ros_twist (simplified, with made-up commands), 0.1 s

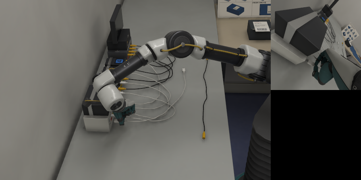R 445 -561 891, 0 12 -99, -87 -48 -6, 0, tips 17 39 107, 19 52 109, 6 45 63, -11 43 56, -22 42 51. Base. Camera 1142 138 1815, -59 -52 -62, -61 78 -8

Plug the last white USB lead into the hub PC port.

twist: {linear: {x: 0.008, y: -0.019, z: 0.002}, angular: {x: 0.00, y: 0.00, z: 0.00}}
gripper: {position: 0.000}
thumb: {thumb_x: 0.000, thumb_y: 0.000, thumb_z: 0.000}
index: {index_x: 0.000, index_y: 0.000, index_z: 0.000}
middle: {middle_x: 0.000, middle_y: 0.000, middle_z: 0.000}
ring: {ring_x: 0.000, ring_y: 0.000, ring_z: 0.000}
little: {little_x: 0.000, little_y: 0.000, little_z: 0.000}
cmd_vel: {linear: {x: 0.000, y: 0.000}, angular: {z: 0.00}}
